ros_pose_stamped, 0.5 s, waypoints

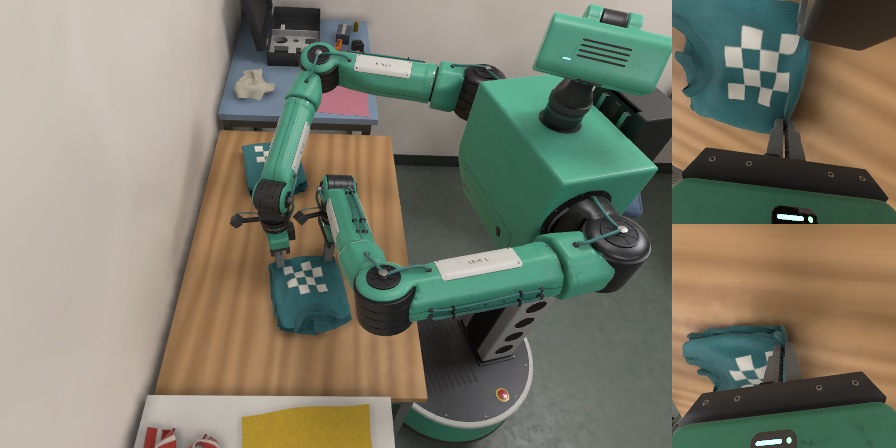R 608 -104 42, -2 16 -99, 1 -99 -16, 5. L 482 -95 43, 13 17 -98, 0 -98 -17, 4. Base. Camera 684 582 999, -20 -62 -76, -97 25 5
right_pose: {position: {x: 0.6083, y: -0.1036, z: 0.0422}, orientation: {x: -0.997, y: -0.003, z: 0.007, w: 0.082}}
right_gripper: {position: 0.0046}
left_pose: {position: {x: 0.4817, y: -0.0953, z: 0.0433}, orientation: {x: -0.994, y: 0.008, z: -0.062, w: 0.086}}
left_gripper: {position: 0.0043}
base: {forward: 0.0000, left: 0.0000, turn_left: 0.000}

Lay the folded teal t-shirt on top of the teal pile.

right_pose: {position: {x: 0.6287, y: -0.2249, z: 0.0430}, orientation: {x: -0.999, y: -0.001, z: 0.007, w: 0.034}}
right_gripper: {position: 0.0000}
left_pose: {position: {x: 0.4999, y: -0.2172, z: 0.0448}, orientation: {x: -0.997, y: 0.008, z: -0.063, w: 0.036}}
left_gripper: {position: 0.0056}
